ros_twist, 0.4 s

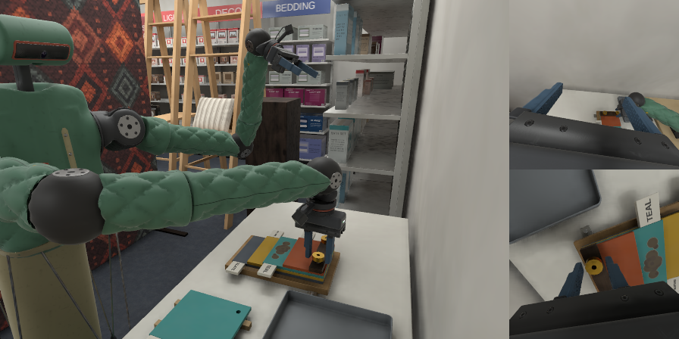R 784 350 82, 0 0 -100, -99 -15 0, 41. L 565 624 513, 88 4 -47, 9 -99 9, 110. Camera 1125 -296 530, -61 73 -30, 77 64 -1

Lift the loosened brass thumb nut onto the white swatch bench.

right_twist: {linear: {x: -0.002, y: 0.001, z: 0.001}, angular: {x: 0.00, y: 0.00, z: 0.00}}
right_gripper: {position: 0.001}
left_twist: {linear: {x: 0.000, y: 0.000, z: 0.000}, angular: {x: 0.00, y: 0.00, z: 0.00}}
left_gripper: {position: 0.110}
